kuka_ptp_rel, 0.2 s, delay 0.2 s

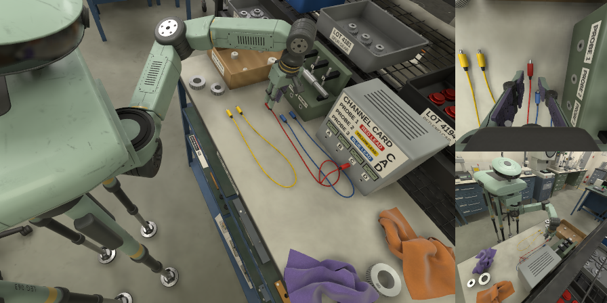R joints -52 107 76 99 76 106 47, 715 27 58, 1 11 -99, 99 -11 0, 27. Torso joints 552. Base. Camera 222 -391 651, 33 44 -84, 85 -52 6

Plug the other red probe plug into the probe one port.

PTP_REL {A1 -0.12, A2 -0.14, A3 0.02, A4 0.03, A5 -0.04, A6 -0.04, A7 -0.02}
